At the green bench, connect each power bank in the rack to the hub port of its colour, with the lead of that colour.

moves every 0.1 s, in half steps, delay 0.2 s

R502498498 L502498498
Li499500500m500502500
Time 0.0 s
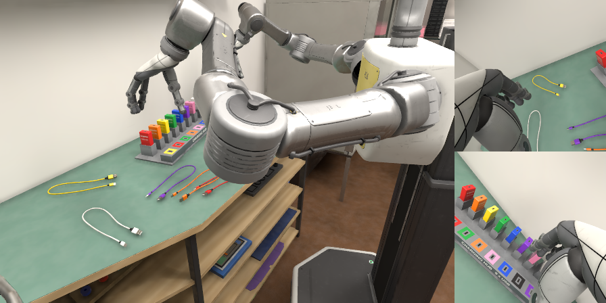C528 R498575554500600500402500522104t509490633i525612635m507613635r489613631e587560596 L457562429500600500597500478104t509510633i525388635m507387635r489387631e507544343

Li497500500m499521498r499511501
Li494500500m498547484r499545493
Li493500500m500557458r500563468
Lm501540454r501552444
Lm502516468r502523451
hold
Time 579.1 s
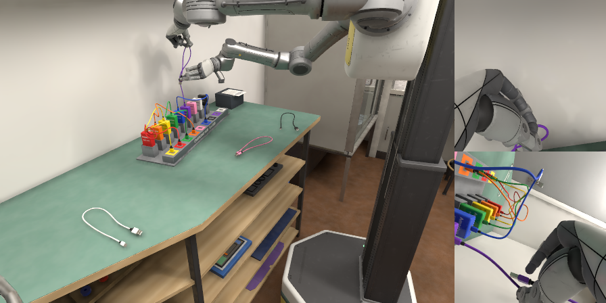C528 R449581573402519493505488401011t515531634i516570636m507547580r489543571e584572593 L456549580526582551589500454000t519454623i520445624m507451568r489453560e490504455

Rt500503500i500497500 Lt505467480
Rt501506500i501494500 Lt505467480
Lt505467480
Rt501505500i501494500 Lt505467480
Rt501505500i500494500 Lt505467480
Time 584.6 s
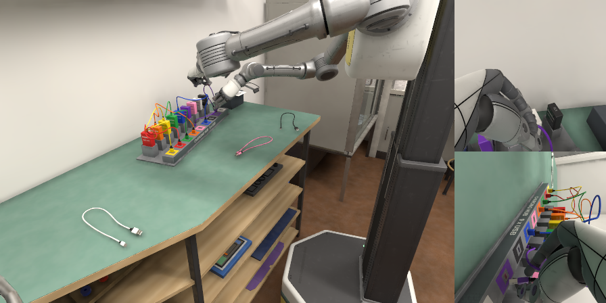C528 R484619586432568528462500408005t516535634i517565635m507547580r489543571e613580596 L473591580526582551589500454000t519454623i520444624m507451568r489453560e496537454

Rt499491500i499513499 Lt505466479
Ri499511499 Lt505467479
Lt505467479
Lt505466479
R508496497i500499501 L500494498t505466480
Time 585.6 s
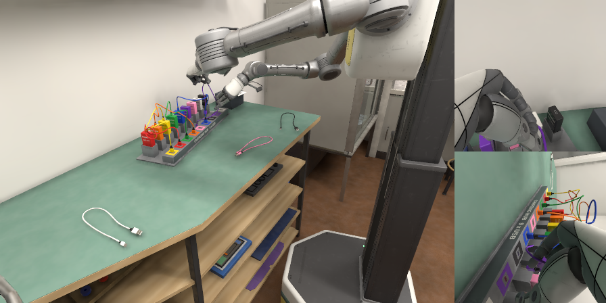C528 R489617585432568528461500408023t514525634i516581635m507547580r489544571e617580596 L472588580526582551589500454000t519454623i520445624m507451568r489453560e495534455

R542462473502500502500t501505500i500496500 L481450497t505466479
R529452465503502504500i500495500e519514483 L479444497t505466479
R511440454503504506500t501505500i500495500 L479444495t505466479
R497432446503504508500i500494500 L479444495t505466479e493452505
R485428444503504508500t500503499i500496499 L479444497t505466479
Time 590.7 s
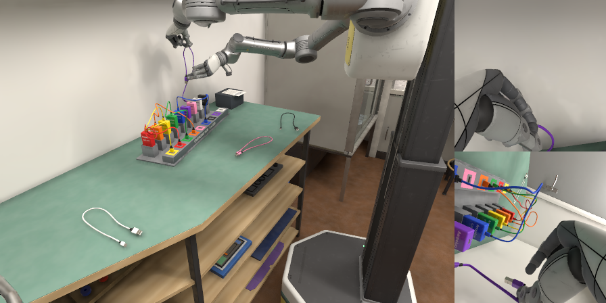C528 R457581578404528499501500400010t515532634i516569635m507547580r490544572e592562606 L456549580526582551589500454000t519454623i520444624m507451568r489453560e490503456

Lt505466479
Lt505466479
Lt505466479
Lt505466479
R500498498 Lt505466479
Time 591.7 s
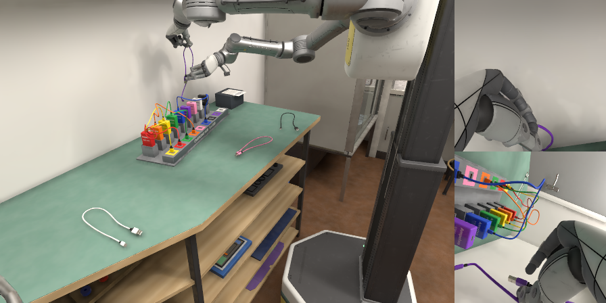C528 R455581579404530499501500400010t515532634i516569635m507547580r490544572e589561606 L456549580526582551589500454000t519454623i520444624m507451568r489453560e490503456

Lt505466479
Lt505466479
R504496497 Lt505466479
Lt505466479
Lt505466479
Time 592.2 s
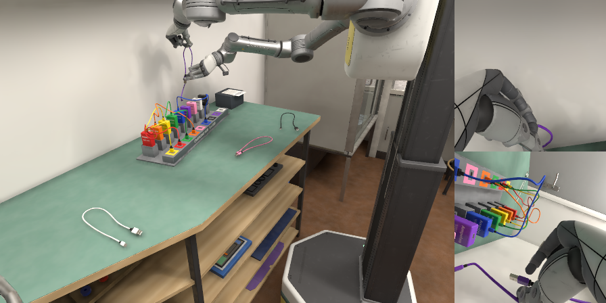C528 R453581580405531499501499400010t515532634i516569635m507547580r490544572e588561605 L456549580526582551589500454000t519454623i520444624m507451568r489453560e490503456

R502498498 Lt505466479
R500498500500500502500 Lt505466479
R500498502t500503500i500497500 Lt505466479
R502498500500502502500t501505500i501495500 Lt505466479
Lt505466479
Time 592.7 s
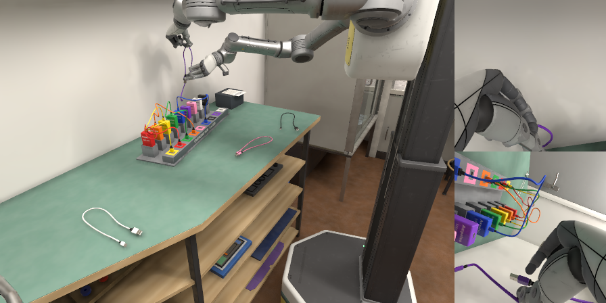C528 R453581580405530499501499400010t515532634i516569635m507547580r490544572e588561605 L456549580526582551589500454000t519454623i520444624m507451568r489453560e490503456

Rt501504500i501495500 Lt505466479
Rt500504500i500495500 Lt505466479
Ri500495500 Lt505466479
Rt500504500i500495500 Lt505466479
Rt500504499i501495499 Lt505466479
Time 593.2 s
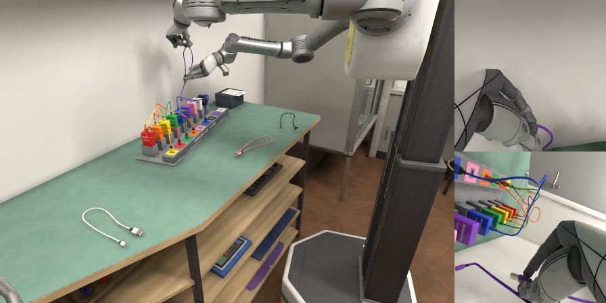C528 R453581581405530499500499400000t517538634i517561636m507547580r490544572e588561605 L456549580526582551589500454000t519454623i520444624m507451568r489453560e490503456

Rt502520493i504480492m500500497r500500497 Lt505466479
Rt504533484i507467482 Lt505466479
R506500497t505538480i507462477m500500496r500500497 L503500493t505466479
R514504498502502498500t505537481m500500497r500500497 L502508489t505466479
R526512498501504494500t505537481i507463478m500500497r500500497 L508518487t505466479
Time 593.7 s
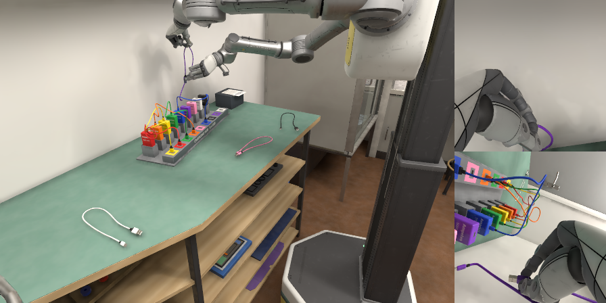C528 R454581580405530499500499400000t517541634i519558636m507547578r490544569e588561605 L456549580526582551589500454000t519454623i520444624m507451568r489453560e490503456

R540520497499508492500t505537481m500500497r500500497 L520528487t505466479
R552530498498510490500t505537481m500500497r500500497 L535538488t505466479
R567540499498514486500t505537481m500500497r500501497 L547546490t505466479
R577546500497516482500t505537481m500500497r500501497 L556556493t505466479
R579550499497518482500t505537481m500500497 L558564493t505466479e504552499
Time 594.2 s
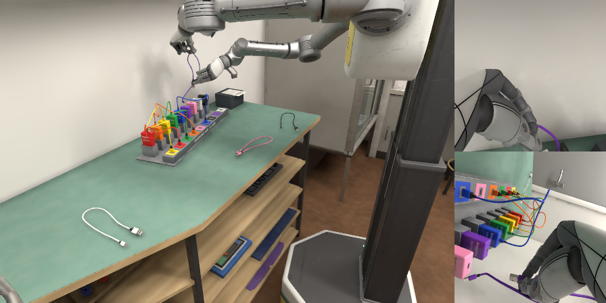C528 R462587581407536505495499400000t517542634i518558636m507547573r490544565e597562608 L459556578526582551589500454000t519454623i520444624m507451568r489453560e489508452

R573556498497518482500t505537481m500500497r499501498 L554568493t505466479e508554497
R564558498495520481500t505537481m500501498 L547574492t505466479e511562502
R553560499494520479500t505537481i508462478m500501498r500501499 L537576494t505466479
R536558500496520478500t505537481r500501499 L526572498t505466479
R522554500497518480500t505537481 L517562503t505466479
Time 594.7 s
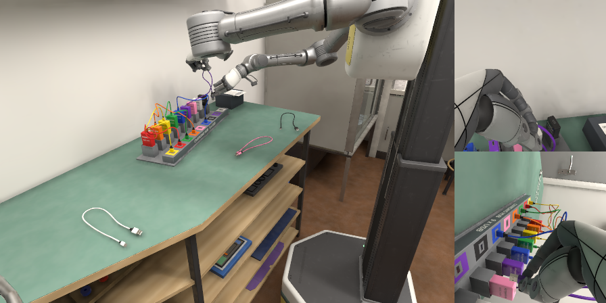C528 R482603582416552518478498403000t517542634i518558636m507548569r489545561e615567609 L474574577526582551589500454000t519454623i520444624m507451568r489453560e490523450

R507546505497516484500t504536481i508461477 L503550506t505466479
R495534507498512486500t504536481 L493536507t505466479
R487520506498506490500t504536481 L487524506t505466479
R485510505499502494500t504536481 L485510507t505466479e505498519
R487502504t504536481 L486502502t505466479e503492516
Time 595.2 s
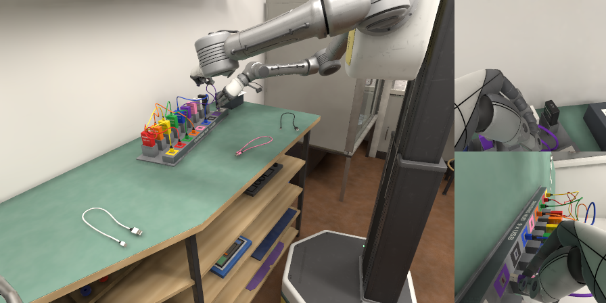C528 R487618584431567528462500407000t517542634i518559636m507549567r489546560e617576601 L476591578526582551589500454000t519454623i520444624m507451568r489453560e495536452

R492498501t504536481 L492498501t505466479
Rt504536481 L498498498t505466479
Rt504536481 Lt505466479
Rt504536481 Lt505466479
Rt504536481 Lt505466479
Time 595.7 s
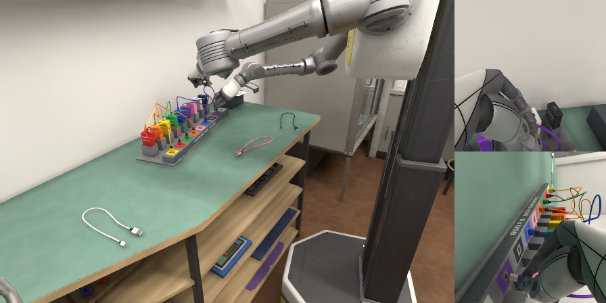C528 R484619586432568528462500408000t517542634i518559636m507549567r489546560e613575601 L473592580526582551589500454000t519454623i520444624m507451568r489453560e495535455

Rt504536481 Lt505466479
Rt504536481 Lt505466479
R504502497491498497500t504536481 L506502497t505466479
R508506499481496495500t504536481 L510508496t505466479
R504506501483498497500t504536481 L506508497t505466479
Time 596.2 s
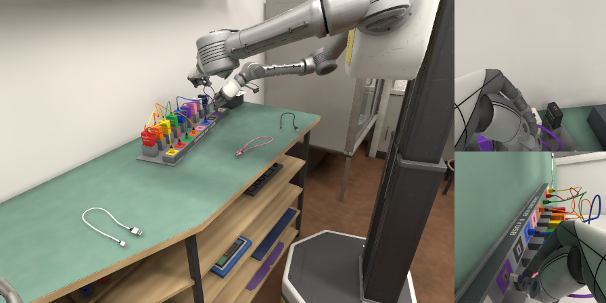C528 R484619585432569527462499407000t517542634i518559636m507549567r489546560e613575601 L473592580526582551589500454000t519454623i520444624m507451568r489453560e495535455

R498504502t504536481 L500506498t505466479
R496502499t504536481 L496502499t505466479
R494500499t504536481 L494500499t505466479
R494500499t504536481 L494500499t505466479
R492500501t504536481 L494500501t505466479
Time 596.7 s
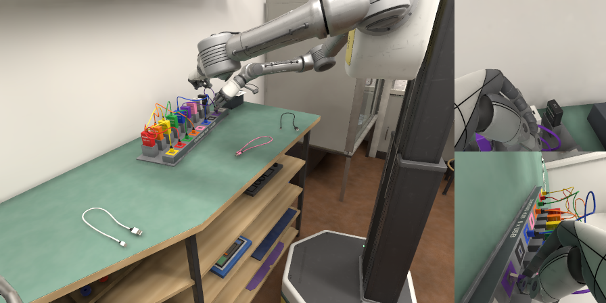C528 R484621586433572520463491408000t517542634i518559636m507549567r489546560e612572604 L473594580526582551589500454000t519454623i520444624m507451568r489453560e496537455

R496498501501500504500t504536481 L496498501t505466479
R502500498504500510500t504536481 Lt505466479
R506502497507498517500t504536481 L503498495t505466479
R509504494510496525500t504536481i508461476 L507500495t505466479
R511506494510494525500t504536481 L509502494t505466479
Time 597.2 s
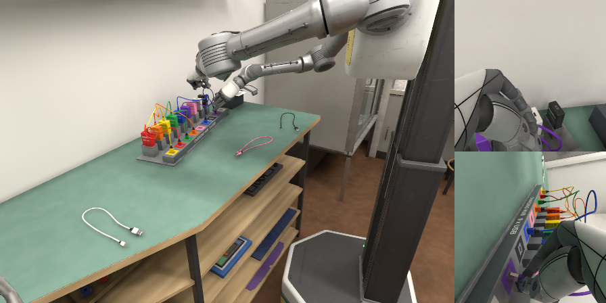C528 R483622586430568521464491407000t517542634i518559636m507549567r489546560e611572603 L472594581526582551589500454000t519454623i520444624m507451568r489453560e497537456

R509508494508492521500t504536481 L507504495t505466479
R508510497507496515500t504536481 L505506495t505466479
R508510497506502511500t504536481 L505506495t505466479
R505508495t504536481i508461477 L503504495t505466479
R501504496500500502500t504536482 Lt505466479
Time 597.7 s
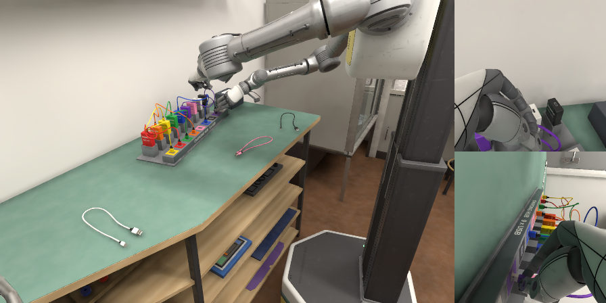C528 R485623586418552522469492405000t517542634i518559636m507549567r489546560e617573604 L474596580526582551589500454000t519454623i520444624m507451568r489453560e497538455

Rt504536481 L502498498t505466479
Rt504536481 Lt505466479
Rt504536481 Lt505466479
R502502498t504536481 Lt505466479
R500506498500498498500t504536481 L500500498t505466479
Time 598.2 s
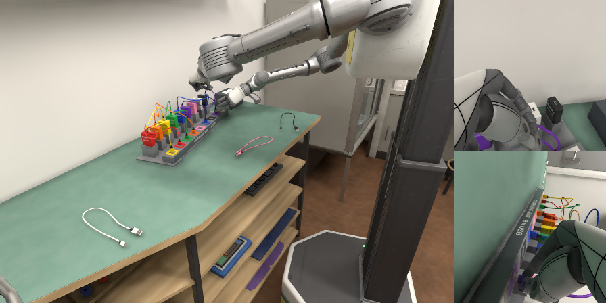C528 R485623586416550523469492405000t517542634i518559636m507549567r489546560e618574603 L474596580526582551589500454000t519454623i520444624m507451568r489453560e497539455

R500508498497496496500t504536481i508461476 Lt505466479
R500510500t504536481 L502502498t505466479
R500512498497498496500t504536481 L502504498t505466479
R500514498t504535482 L500504500t505466479
R500516500498498498500t504535482 Lt505466479
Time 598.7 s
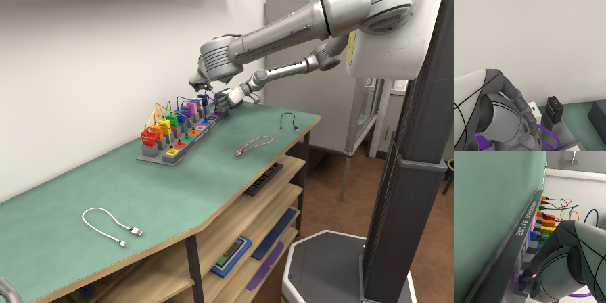C528 R485624586416551521471491405000t517542634i518559636m507549567r489546560e617571605 L474597580526582551589500454000t519454623i520444624m507451568r489453560e497539455

R500518500498498498500t504535482 L500502500t505466479
R498518498497498496500t505536481i508462477 L500504498t505466479
R500516500t505536481 L500504498t505466479
R500518500t505536481 Lt505466479
Rt504536481 Lt505466479
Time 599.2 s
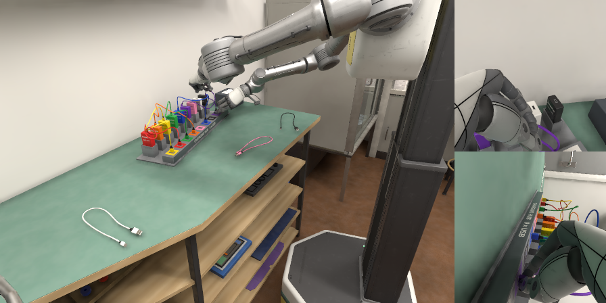C528 R485625586416551519472489405000t517542634i518559636m507549567r489546560e616571605 L474598580526582551589500454000t519454623i520444624m507451568r489453560e498540456

Rt504536481 Lt505466479
Rt504536481 Lt505466479
Rt504536481 Lt505466479
Rt504536481 Lt505466479
Rt504536481 Lt505466479
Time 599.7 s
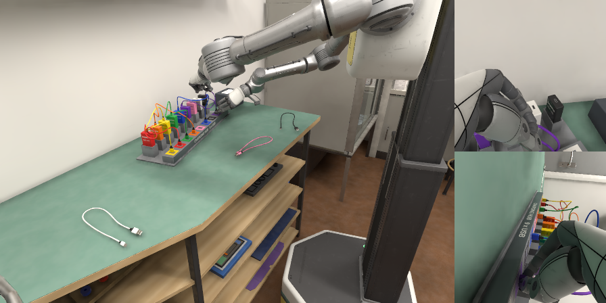C528 R485625586416551518472489405000t517543634i517559636m507549567r489546560e616571605 L474598580526582551589500454000t519454623i520444624m507451568r489453560e498540456

Rt504536481 L498502500t505466479
Rt504536481 L496502501t505466479
Rt504536481 Lt505466479
Rt504536481 L498500500t505466479
Rt504536481 Lt505466479
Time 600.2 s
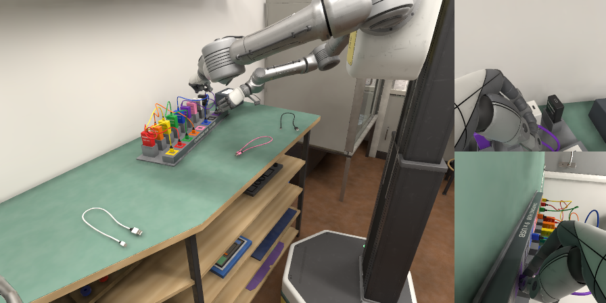C528 R485625586416551518472489405000t517543634i517559636m507549567r489546560e615571605 L474598580526582551589500454000t519454623i520444624m507451568r489453560e498541456

Rt504536481 Lt505466479
Rt504536481 Lt505466479
R498514498t504536481 Lt505466479
R498506498502502498500t504533483i507465480 Lt505466479
R498502498t501516494i503483493 Lt505466479
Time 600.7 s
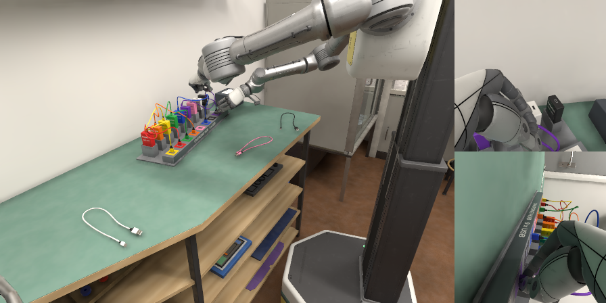C528 R485625586416551518472489405000t517543634i517559636m507549567r489546560e616571605 L474598580526582551589500454000t519454623i520444624m507451568r489453560e498540457

R497498496502502498500t500499500i499500500 Lt505466479
R497498496502502500500i500501500 Lt505466479
Lt505466479
Rt500500499 Lt505466479
R501496496t500499500i500501500 Lt505466479
